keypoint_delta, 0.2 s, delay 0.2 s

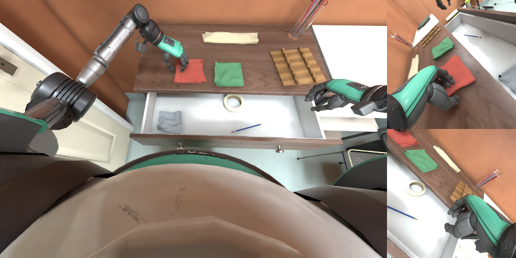R 424 411 241, -1 100 5, -19 -5 98, 22, tips 15 28 124, 21 65 125, 4 65 125, -12 66 122, -27 68 109. L -81 470 461, 0 100 0, -100 0 5, 30, tips 15 -24 124, 21 -69 125, 4 -70 125, -12 -70 121, -28 -71 109. Base. Head 6 66. Camera 641, -1 94 33, 100 1 0

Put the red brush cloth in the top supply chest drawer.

R500500500501500495499500504t500500500i500501500m500501500r499500500l500500500 L500506500t500500500i500500500m500500500r500500500l500500500 B500500500
